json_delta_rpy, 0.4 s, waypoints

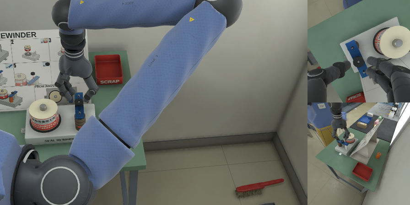R 559 -127 166, -1 -1 -100, 21 98 -1, 37, tips 0 -31 177, 15 29 178, -15 29 178. Camera -440 -446 1203, 70 4 -71, 12 -99 7

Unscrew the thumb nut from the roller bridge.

{"arm": {"position": {"x": 0.1, "y": -0.1, "z": -29.0}, "rotation": {"roll": 0.1, "pitch": -0.6, "yaw": -13.6}, "grip": 0.25, "thumb": {"thumb_x": 0.0, "thumb_y": -0.2, "thumb_z": 0.1}, "index": {"index_x": 0.0, "index_y": 0.5, "index_z": 0.1}, "middle": {"middle_x": 0.0, "middle_y": 0.5, "middle_z": 0.1}}}
